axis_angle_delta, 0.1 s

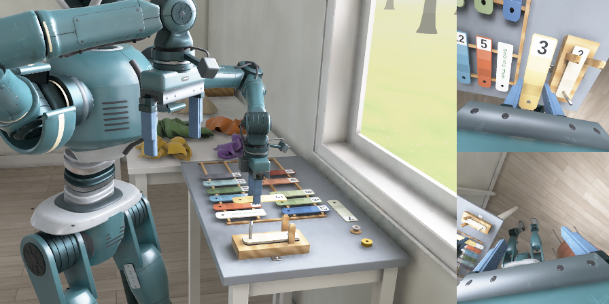R 376 -179 412, 0 0 -100, 0 -100 0, 110. L 285 294 108, 0 0 -100, 70 -72 0, 39. Base. Camera 869 -810 668, -49 81 -33, 85 53 3

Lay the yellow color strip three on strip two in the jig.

right position: 0.0 0.0 0.0
left position: 4.0 -3.8 0.5; rotation: -0.59 -0.68 -0.42 0.2; gripper: 3.3
base: 0.0 0.0 0.0
